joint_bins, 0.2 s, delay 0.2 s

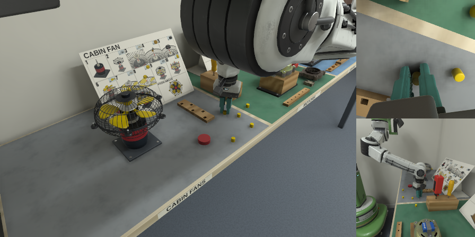R joints 92 74 -109 78 -102 69 -130, 659 -376 17, 0 0 -100, -86 -51 0, 14. Torso joints 518. Base. Camera 175 215 531, 65 -48 -59, -63 -78 -7

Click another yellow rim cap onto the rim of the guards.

129 130 129 131 129 130 129 0 128 128 128 128
